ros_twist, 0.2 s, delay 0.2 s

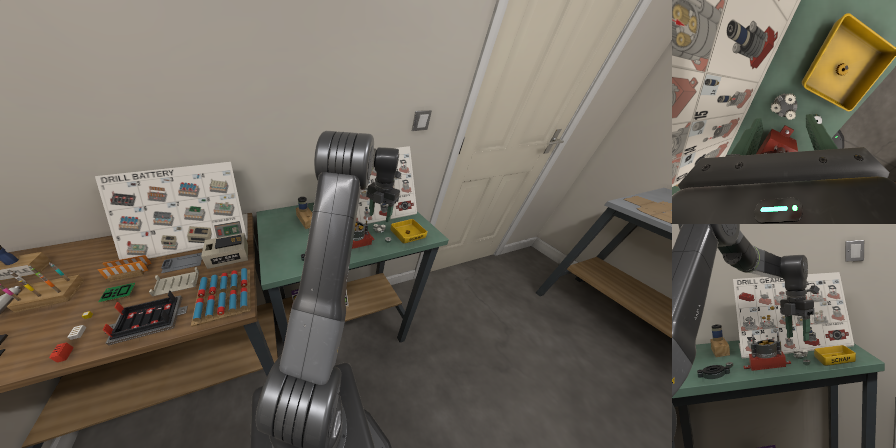R 577 -377 931, 0 0 -100, -79 -61 0, 62. Base. Camera -83 -25 1427, 78 -20 -59, -26 -97 0

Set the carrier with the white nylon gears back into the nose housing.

twist: {linear: {x: 0.001, y: -0.002, z: -0.017}, angular: {x: -0.01, y: -0.01, z: -0.01}}
gripper: {position: 0.062}
cmd_vel: {linear: {x: 0.000, y: 0.000}, angular: {z: 0.00}}
